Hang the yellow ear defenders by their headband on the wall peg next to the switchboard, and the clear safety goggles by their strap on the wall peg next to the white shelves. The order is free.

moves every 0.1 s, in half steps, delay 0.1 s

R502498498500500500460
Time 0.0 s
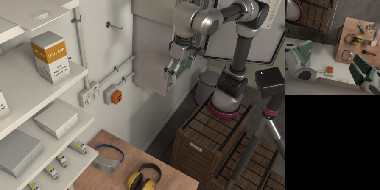C543 R544661454501600500438501422112

R499508494500500500460
R495522487500500500460
R485544476
R476564466
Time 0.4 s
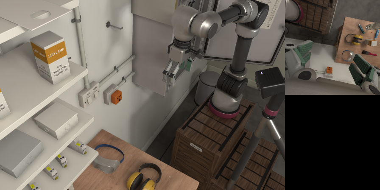C543 R543666452501600500438501422098

R468586457500488500460
R464600449500468502467
R461608445500446502500
R461612445500430502500
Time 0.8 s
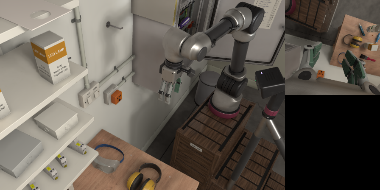C543 R535686442501600501455501411066

R459614444498420502500
R460614447498416502500
R460612447500416502500
R460610447500420502500
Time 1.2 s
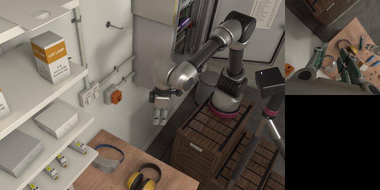C543 R526710432501600501510501401040

R461608445500434502500
R460606447497456504500
R465602452497476504500
R471596461
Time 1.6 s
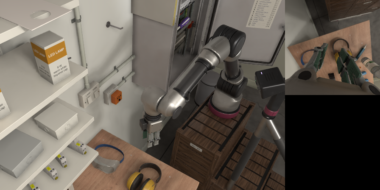C543 R518732421500600501543500410040

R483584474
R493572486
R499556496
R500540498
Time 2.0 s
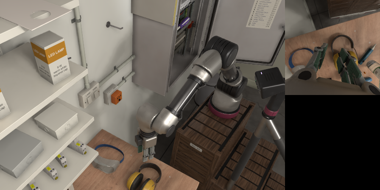C543 R516749417500600500544500410040

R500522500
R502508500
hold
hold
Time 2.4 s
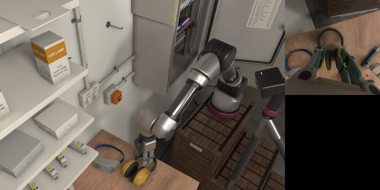C543 R515752417500600500544500410040

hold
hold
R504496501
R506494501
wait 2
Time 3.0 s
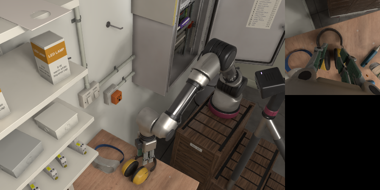C543 R516751417500600500544500410040

hold
R499492516
R493488533
R489484551500504500500
R488488559500506500500
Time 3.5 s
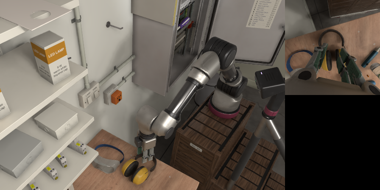C543 R514750423500600500543500410040

R490502559500508500500
R490518549502508500500
R494542529502508500500
R499558512
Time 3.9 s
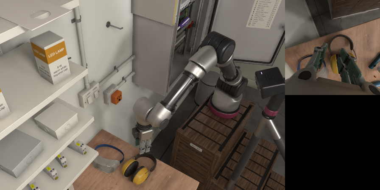C543 R512752433500600500538500408040

R504564503500502500500
R502562498
R502552498
R504544501
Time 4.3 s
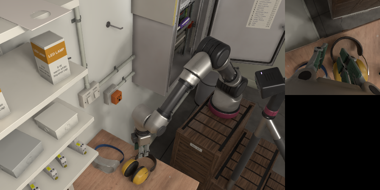C543 R512766433500600500537500407040

R502534500
R502526500
R502512500
hold
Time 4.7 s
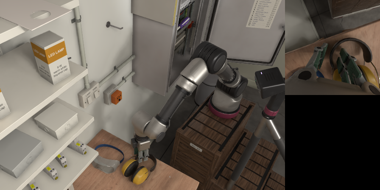C543 R512773433500600500537500407040

hold
hold
R502496500500500500460
hold
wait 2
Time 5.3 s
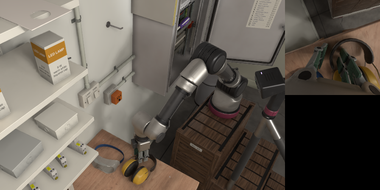C543 R512773433500600500537500407034

hold
hold
hold
hold
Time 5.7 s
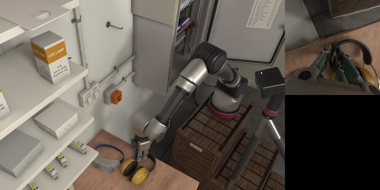C543 R512773433500600500537500407016

hold
R502498500
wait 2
R502480500
R502460500
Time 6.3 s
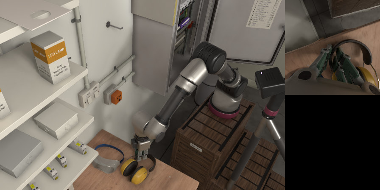C543 R512771434500600500537500407016

R502430500
R502406502499498504500
R501382506502492509500
R499370514509484516500
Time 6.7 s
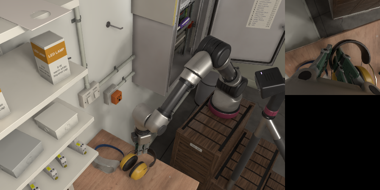C543 R511752434496600503540504409016

R495366525519470525500
R491368535530458533500
R487372540539450539500
R489372541545446540500
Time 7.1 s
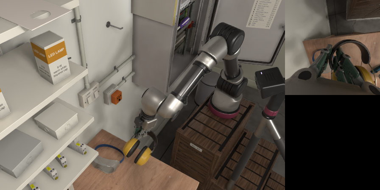C543 R509729441475595517559529424016

R489372541551446537500
R487372540554450534500
R487372542559454533500
R489372543563458530500
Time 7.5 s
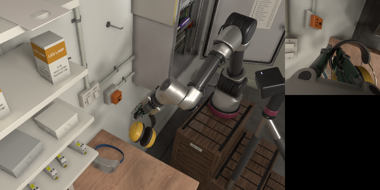C543 R506704449445575536568566466016

R489372541568462527500
R489370541570466525500
R489370541573470523500
R491370541575476522500
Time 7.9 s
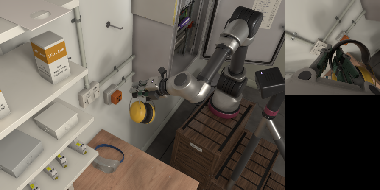C543 R503678458423543548557580520016

R492374539575484522500
R492378537574488520500
R493386535568494516500
R493392533558498514500
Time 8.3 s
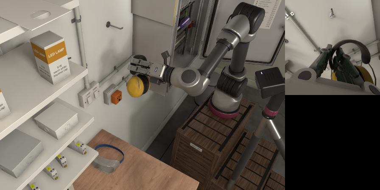C543 R500654466415506553543565563016

R493400531543500511500
R491408531529502508500
R484428529517502506500
R473452529511500504500
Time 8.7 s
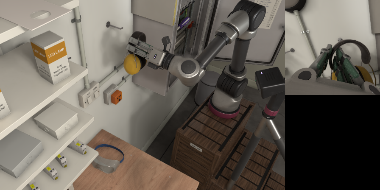C543 R496635473416488553540551576016

R472472525
R477486520
R488492508
hold
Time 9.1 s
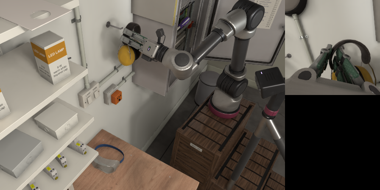C543 R492633476416486552540550577016

hold
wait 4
R504498499
hold
hold
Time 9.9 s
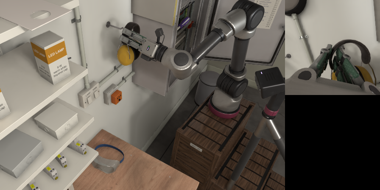C543 R492633476416487552540550577016

hold
R490494508496500497500
R475494519493498494500
R463496531486496489500
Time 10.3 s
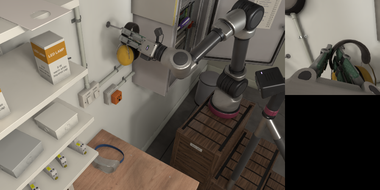C543 R488633478415491552541552575016

R456496536482496488500
R456500534488498491500
R459506530
R473512523500500498500
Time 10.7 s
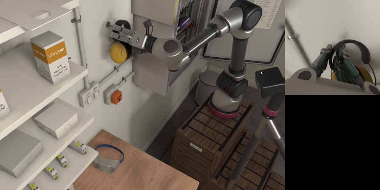C543 R479634485414499552543555572016

R485516513
R497520505
R500518500
R502508498500500500500
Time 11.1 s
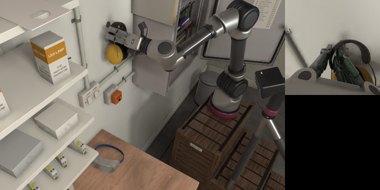C543 R477638486414500551543555572016

hold
R504496501
hold
hold
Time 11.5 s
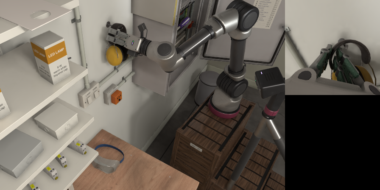C543 R477639486414500552543555571016

R504496499
R504496499500500500524
hold
hold
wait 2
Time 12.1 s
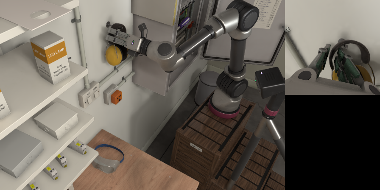C543 R477638486414500552543555571041

hold
hold
hold
R518498492
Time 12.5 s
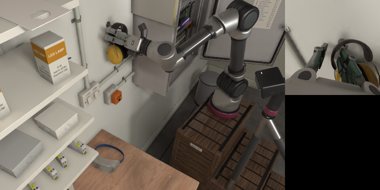C543 R477638486414500552543555571040

R535498481
R551500470
R559504461
R568518451497500495500
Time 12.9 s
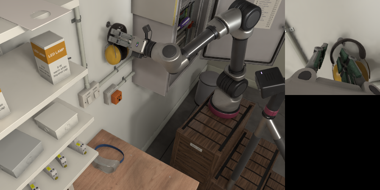C543 R486639481414500551543555572040

R567540443491500486500
R540572445484500470500
R508604451477500452500
R487622454472498441500
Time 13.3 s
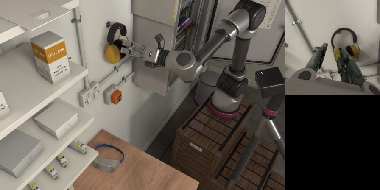C543 R494650471415516550550554568040

R485624456467498436500
R485624456465496433500
R487624454465496433500
R489622455465496433500
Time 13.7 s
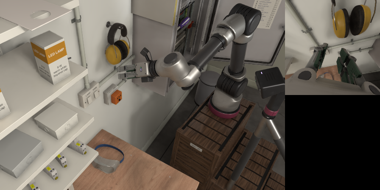C543 R491677462432561540571540558040

R493622454465494433500
R498622453465494435500
R500620449464494437500
R501618447465494442500
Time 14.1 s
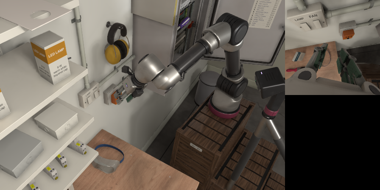C543 R489703453467592520583518553040

R500616449470496449500
R500614451479498463500
R497610454488500479500
R498602463
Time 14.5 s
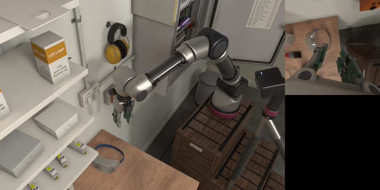C543 R488727442498600502584501554040

R498592473
R501576486498500500500
R503562495
R504546501
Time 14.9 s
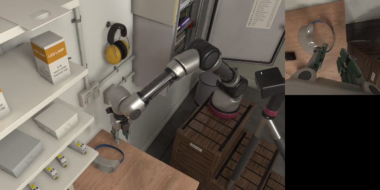C543 R487746437500600500584500554040

R502532500
R502516500
hold
hold
